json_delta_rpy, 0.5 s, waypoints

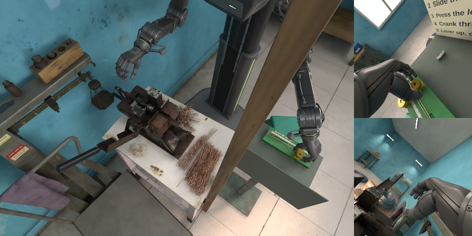R 537 -83 285, 64 18 -75, 72 20 67, 35, tips 12 15 105, 18 63 106, 3 63 105, -10 64 102, -23 65 92. L 205 569 82, 1 -11 -99, -5 -99 11, 32, tips 13 -17 105, 20 -62 106, 5 -62 105, -8 -34 55, -18 -33 49. Base. Camera 771 460 925, -33 -38 -87, -73 69 -2

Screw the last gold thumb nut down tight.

{"right": {"position": {"x": -0.8, "y": -0.1, "z": 0.3}, "rotation": {"roll": 0.1, "pitch": -0.1, "yaw": 0.0}, "thumb": {"thumb_x": -0.1, "thumb_y": -0.6, "thumb_z": -0.4}, "index": {"index_x": -0.1, "index_y": 0.7, "index_z": -0.1}, "middle": {"middle_x": -0.4, "middle_y": 0.1, "middle_z": -0.3}, "ring": {"ring_x": 0.0, "ring_y": -0.4, "ring_z": -0.3}, "little": {"little_x": -0.1, "little_y": -0.3, "little_z": 0.0}}, "left": {"position": {"x": -2.0, "y": 0.7, "z": -0.1}, "rotation": {"roll": 0.5, "pitch": 0.4, "yaw": 38.3}, "grip": 0.27, "thumb": {"thumb_x": 0.1, "thumb_y": -4.0, "thumb_z": -0.3}, "index": {"index_x": 0.0, "index_y": 7.1, "index_z": 0.0}, "middle": {"middle_x": 0.0, "middle_y": 5.0, "middle_z": 0.0}, "ring": {"ring_x": 0.0, "ring_y": 0.0, "ring_z": 0.6}, "little": {"little_x": 1.0, "little_y": 1.0, "little_z": 1.1}}}
